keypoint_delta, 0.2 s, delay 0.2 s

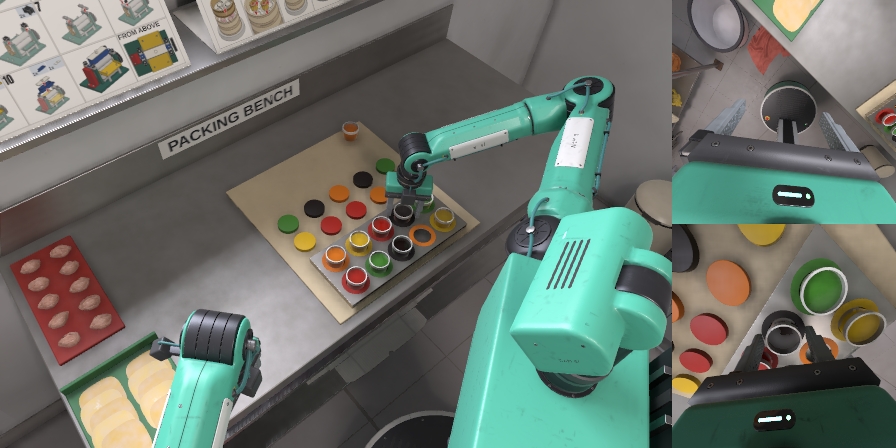R 203 1031 828, 0 100 -1, 100 0 -9, 61. L -133 822 277, 0 100 0, 35 0 94, 110. Base. Camera 1083, 2 80 60, 100 -3 0

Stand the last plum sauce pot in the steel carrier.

R500494501494499501503500500 L500500500 B500500500
